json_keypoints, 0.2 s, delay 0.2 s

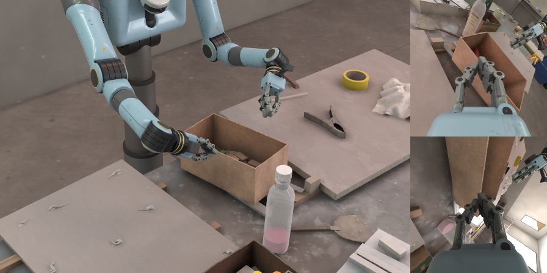R 627 -177 186, 0 81 -59, -28 57 78, 0. L 591 98 194, 62 -71 -34, -56 -70 45, 0. Camera 1729 -1117 1254, -63 53 -57, 63 77 2
{"right": {"points": [627.8, -273.9, 256.6, 630.2, -182.7, 178.0, 624.7, -171.4, 193.5]}, "left": {"points": [516.4, 183.6, 234.3, 585.2, 91.5, 198.4, 596.4, 105.5, 189.5]}}

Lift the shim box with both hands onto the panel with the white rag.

{"right": {"points": [628.0, -273.9, 216.6, 630.5, -182.9, 137.8, 624.8, -171.3, 153.6]}, "left": {"points": [516.4, 183.5, 193.9, 585.3, 91.4, 158.1, 596.4, 105.4, 149.1]}}
